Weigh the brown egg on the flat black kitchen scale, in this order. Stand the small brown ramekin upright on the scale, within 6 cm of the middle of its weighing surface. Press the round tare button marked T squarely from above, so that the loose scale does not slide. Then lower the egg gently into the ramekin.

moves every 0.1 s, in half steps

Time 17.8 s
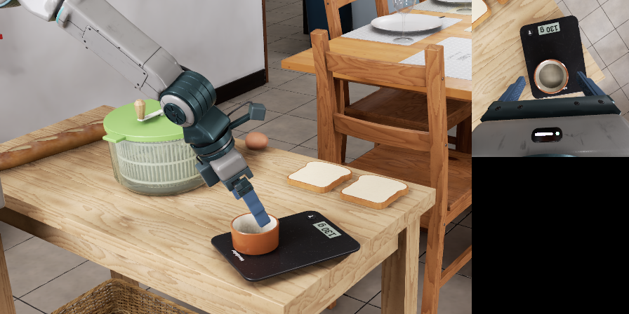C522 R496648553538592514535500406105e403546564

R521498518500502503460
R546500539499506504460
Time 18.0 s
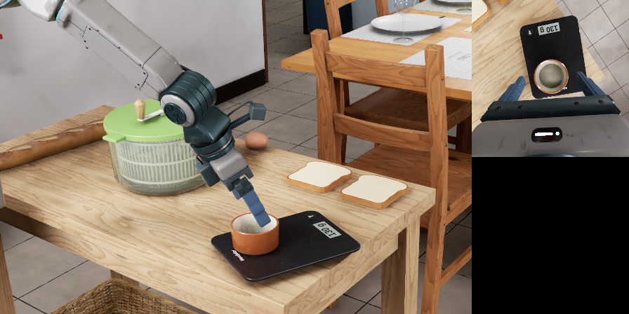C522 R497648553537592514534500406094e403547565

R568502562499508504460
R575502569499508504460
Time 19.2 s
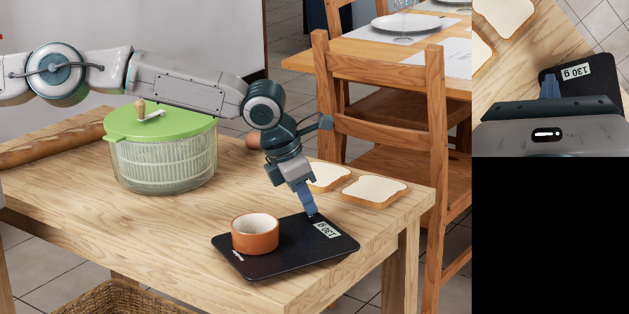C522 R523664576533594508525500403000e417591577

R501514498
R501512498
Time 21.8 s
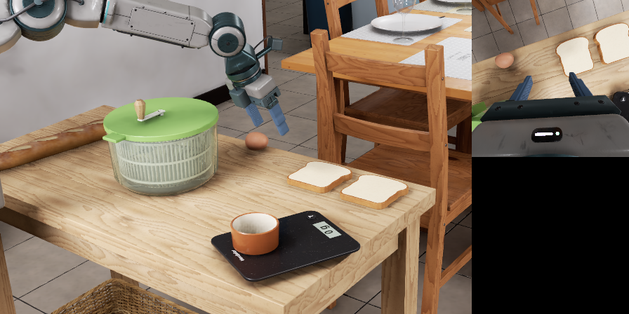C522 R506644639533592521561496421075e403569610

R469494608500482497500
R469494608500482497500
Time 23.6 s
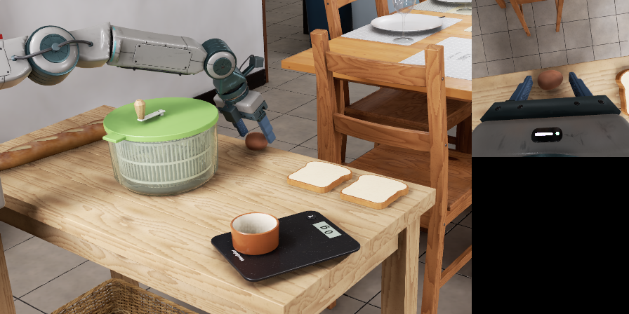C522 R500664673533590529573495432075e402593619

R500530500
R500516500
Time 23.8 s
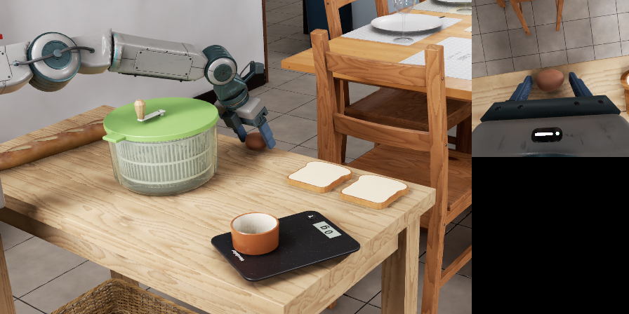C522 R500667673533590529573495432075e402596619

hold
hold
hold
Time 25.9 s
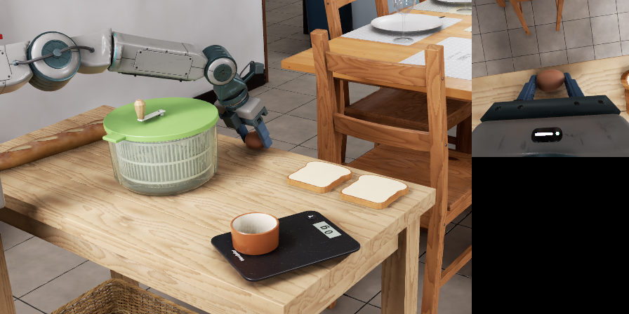C522 R500665673533590529573495432055e402596619

R507428482501498498500
R515418455500496500500
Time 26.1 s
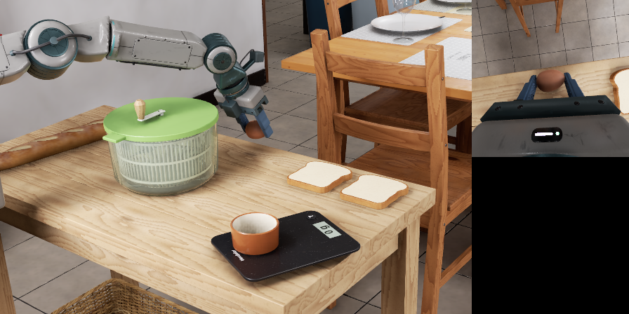C522 R501658671533590530574495433055e402590619

R525432424500494500500
R533458399497490500500
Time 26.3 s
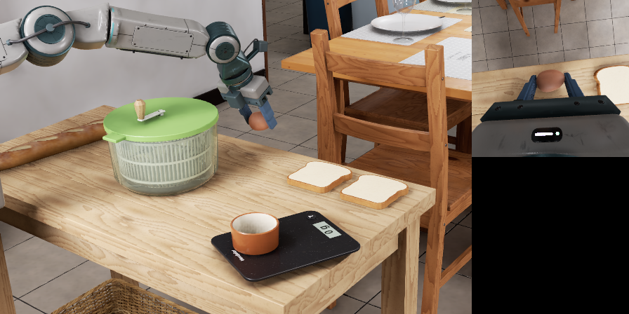C522 R503651662532590530575495434055e402583617

R535480388497488500500
R533490384497486500500
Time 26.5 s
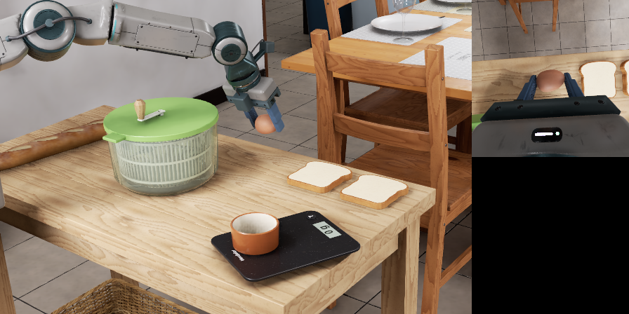C522 R507650651531590531578495438055e405579611

R523494383499484502500e523468433
R510496383499482502500e517458433
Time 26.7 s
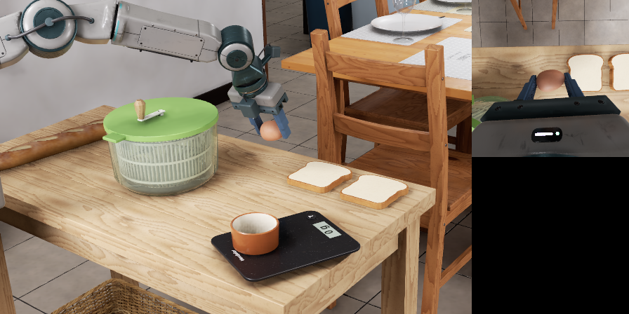C522 R509649639528590532582495443055e407577605

R495498388497478500500e512454439
R483502402496470499500
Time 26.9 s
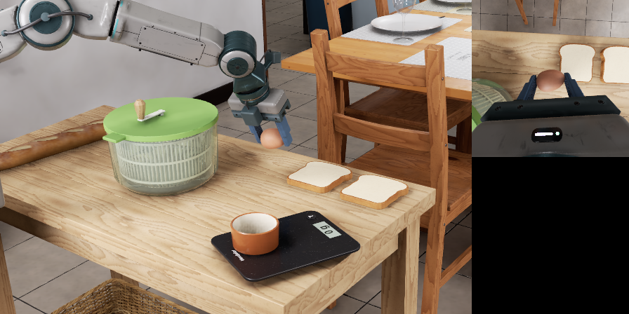C522 R508649631527591533585494447055e408572599

R473504414494462500500
R466506419494460500500
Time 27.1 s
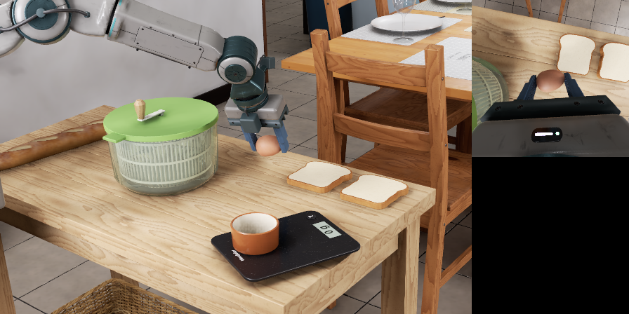C522 R505650620521591535592493462055e409568594

R461510420494460500500
R455510423496460502500
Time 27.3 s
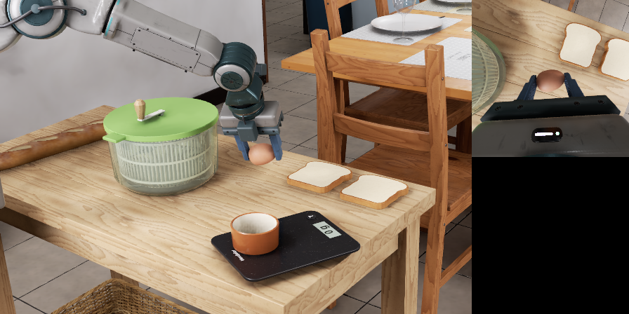C522 R500651612516592536597493475055e409565589

R452510423496460502500
R452512423494460500500
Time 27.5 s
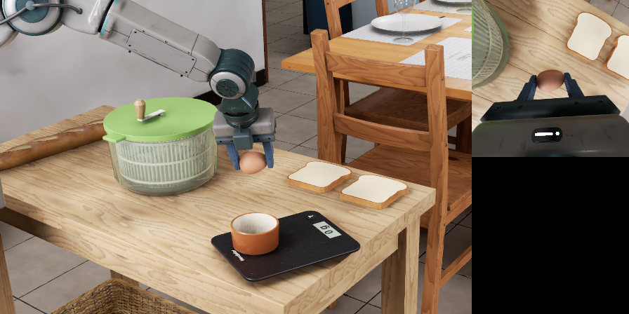C522 R497652607512592537599493485055e409562585

R454520427494464500500
R459534434496472502500
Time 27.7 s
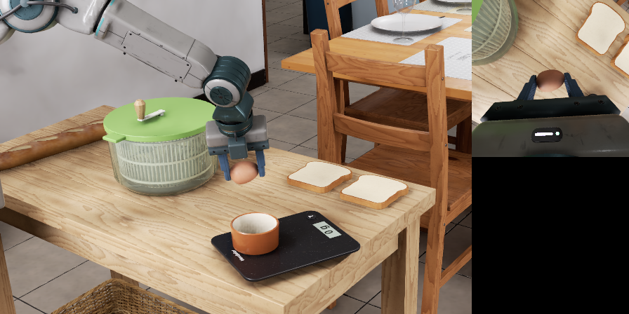C522 R491654598506593537600493501055e409560581

R467546449499482502500
R480552468
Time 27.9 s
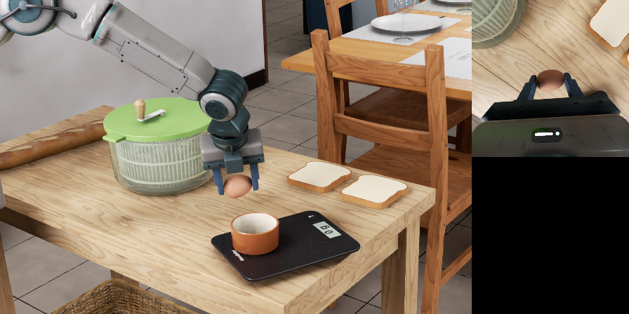C522 R488659593504593537600493506055e409560578

R490548484
R497542495
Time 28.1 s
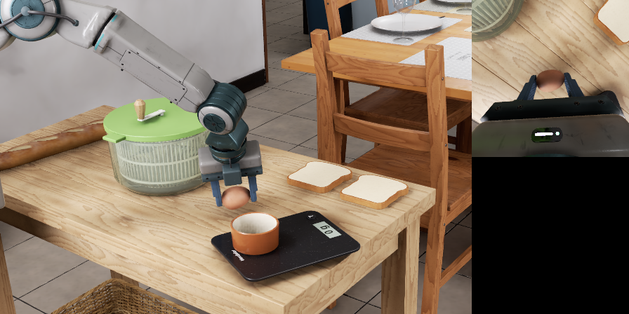C522 R487664592504593537600494507055e410562577

R498528499
R500518500
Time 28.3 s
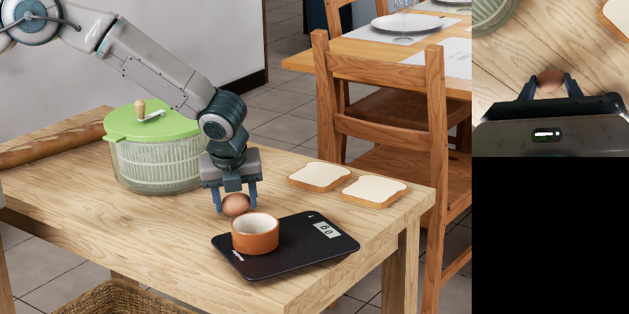C522 R487666592504593537600494506055e411564576

R500510500
hold
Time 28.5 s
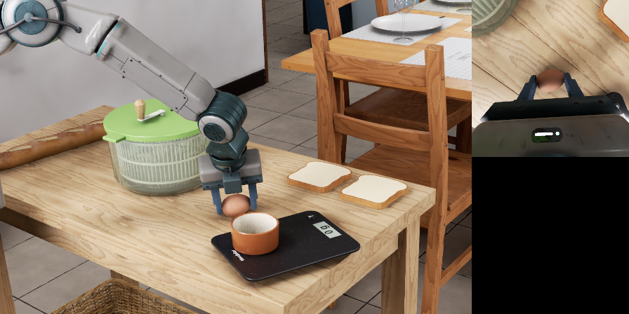C522 R487667592504593537600493506055e411565576

hold
R500504500499500502530
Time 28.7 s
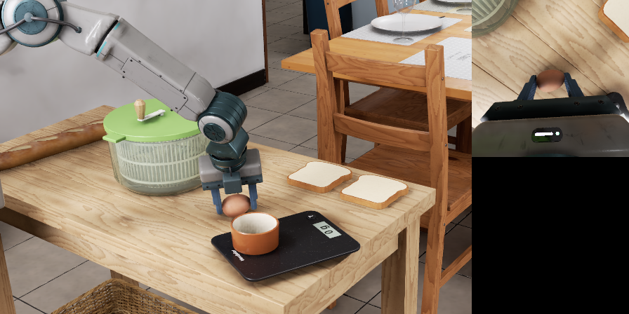C522 R487667592504593537600493506056e411565576

hold
hold
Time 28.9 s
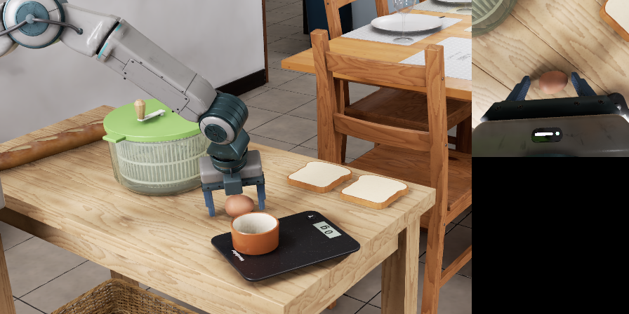C522 R487668592503593536600494507085e412565577

hold
R498498499501510498500
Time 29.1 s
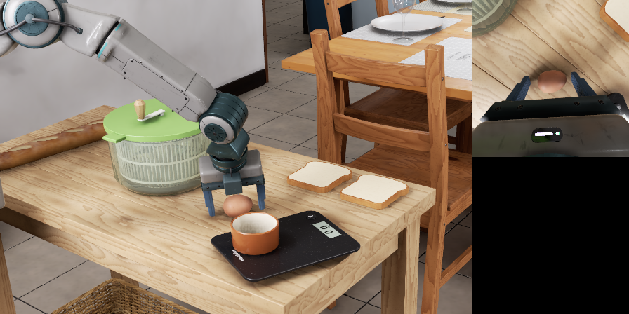C522 R487668592503593536600494506085e411565577

R501496498500526500500
R500492497502544501500
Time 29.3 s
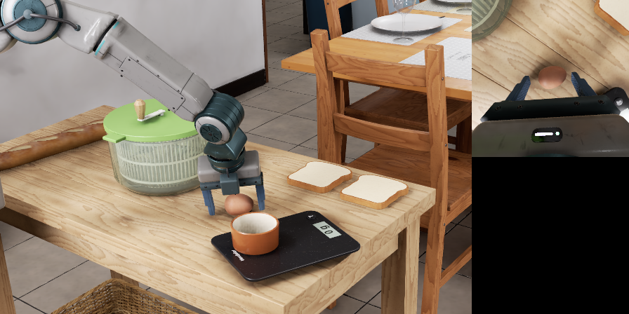C522 R487667592507593536600494495085e411563577

R500492497502558504500
R500494497503570503500
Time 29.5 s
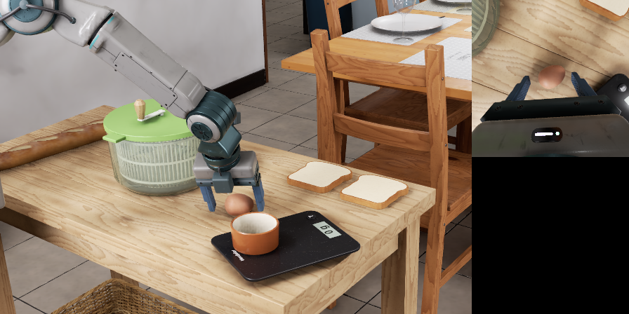C522 R487666591514593534596496474085e409560579

R498496499503576503500
R498496499502580504500
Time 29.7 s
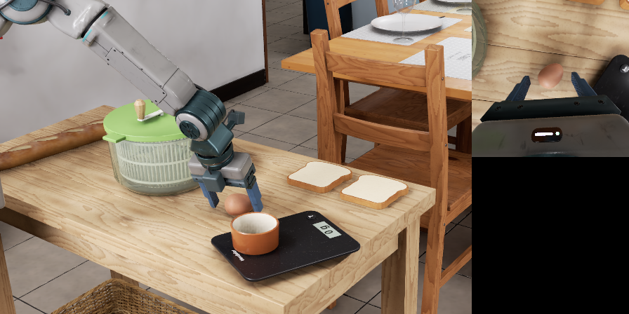C522 R487666591522593530586496449085e407557582

R500498497502580504500
R500500497502578504500
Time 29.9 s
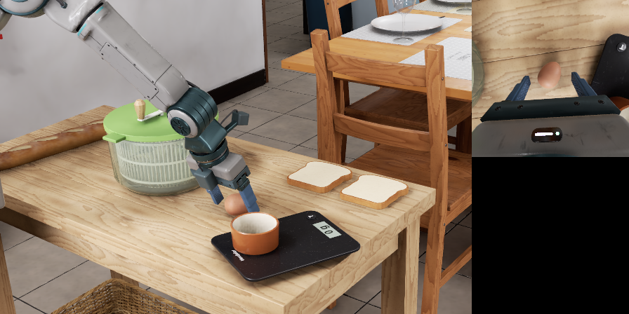C522 R487666591528593524569498427085e405554586

R498500499503574503500
R497500500503568503500
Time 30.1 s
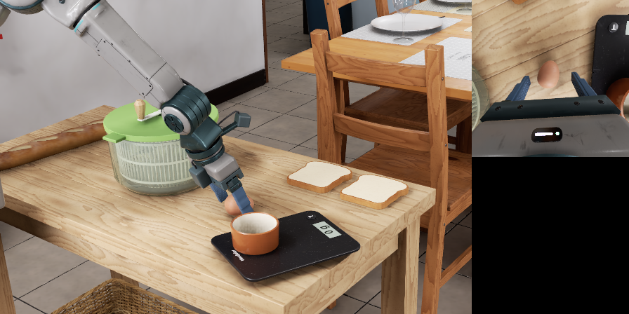C522 R487666591532593517548499412085e403554592

R499504502502560501500
R500506500500542503500
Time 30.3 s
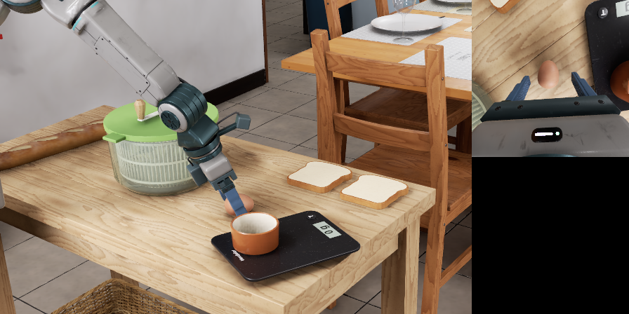C522 R487666591535593511530500405085e401554598

R500504500499522502500
hold
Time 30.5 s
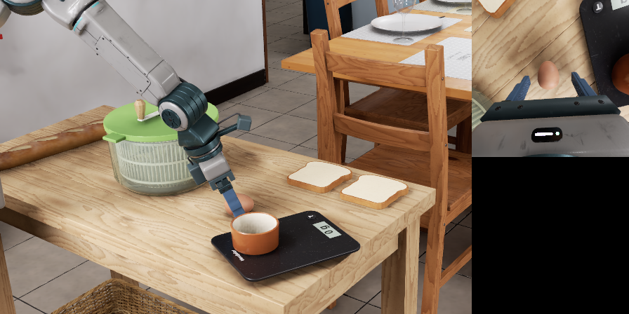C522 R487667591534593509524500403085e401555601

hold
hold
R505500504500500500477
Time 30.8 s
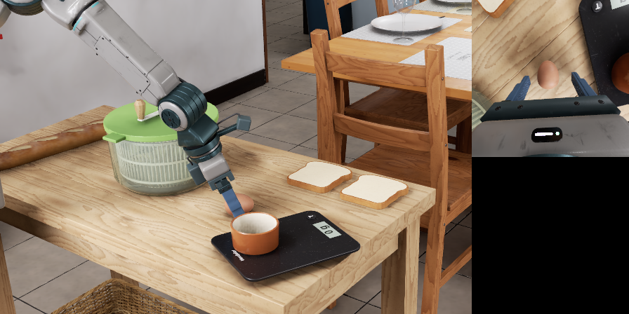C522 R487667591535593508524500403085e401555601

R509500508
R509500508
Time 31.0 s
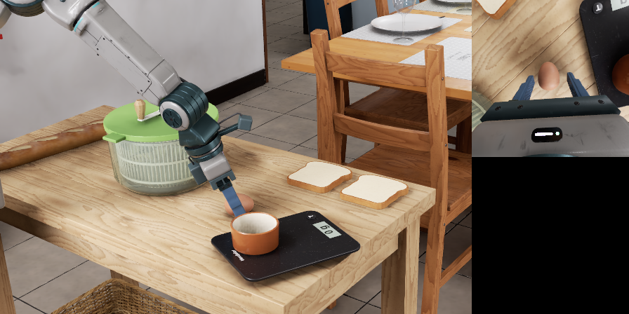C522 R488667591535593508524500403067e401556602

hold
hold
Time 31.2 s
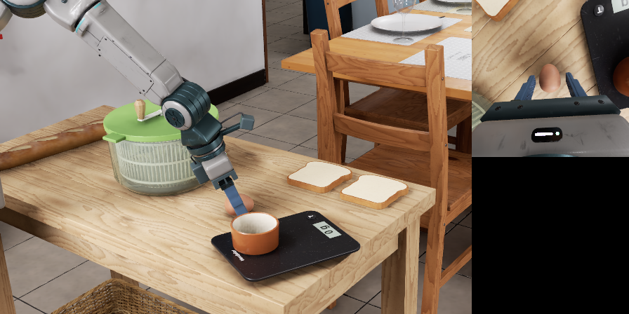C522 R489667592535593508524500403062e401557602

hold
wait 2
R500500500500498500478
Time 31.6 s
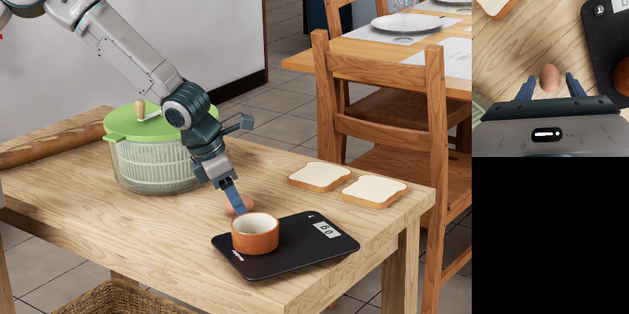C522 R489667592535593508524500403062e401557602

hold
hold
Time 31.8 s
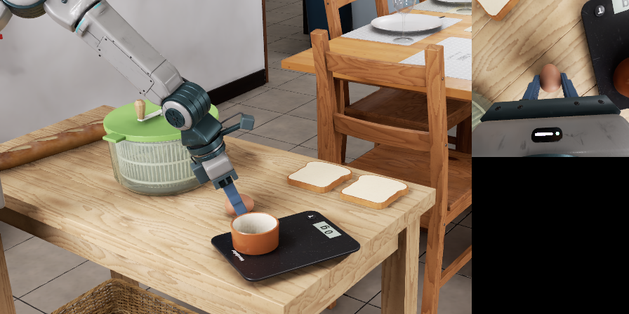C522 R489667592534594509525500403041e401557602

hold
R496486499500500503500
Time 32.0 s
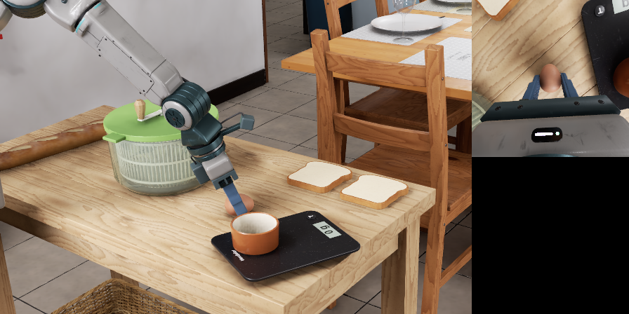C522 R489667592534594509525500403041e401557602

R490462497498498506500
R488432490498496509500
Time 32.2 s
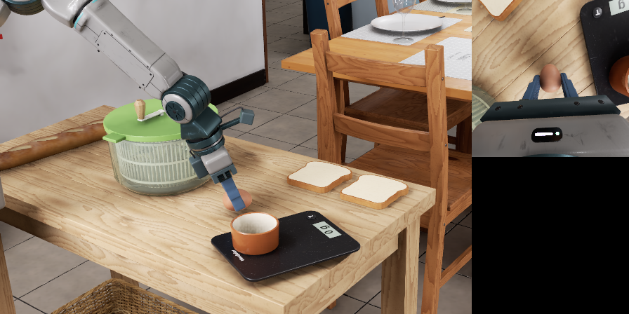C522 R487662592532594508526499403041e400555603

R488414477497494513500
R496412455494494516500
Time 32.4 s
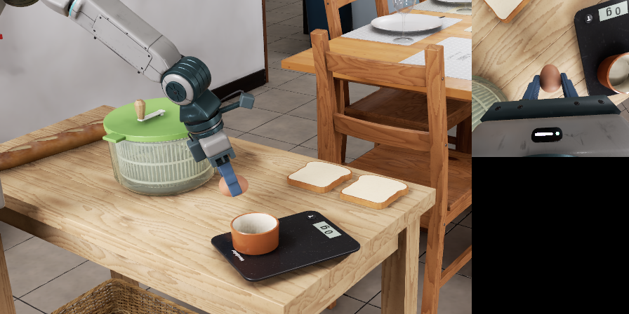C522 R487656590529595508527500404041e398551603

R506424434494494516500
R517442415494494516500
